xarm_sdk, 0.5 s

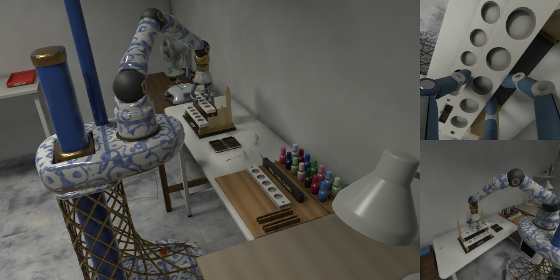R 432 399 129, -6 -1 -100, 100 -1 -6, 43, tips 0 -38 147, 21 14 145, -21 14 144. Base. Camera -36 -1220 778, 25 85 -46, 94 -32 -9
arm.set_servo_cartesian([432.1, 399.4, 129.3, -176.8, 0.4, 89.7])
arm.set_gripper_position(257)
arm.move_thumb(0.0, -37.7, 146.7)
arm.move_index(20.9, 13.9, 144.6)
arm.move_middle(-21.2, 14.4, 144.3)
base.move(0.0, 0.0, 0.0)

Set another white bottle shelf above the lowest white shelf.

arm.set_servo_cartesian([438.2, 399.5, 125.2, -177.5, -0.2, 90.2])
arm.set_gripper_position(167)
arm.move_thumb(0.0, -13.4, 138.7)
arm.move_index(18.4, -2.7, 140.2)
arm.move_middle(-20.1, -1.5, 140.3)
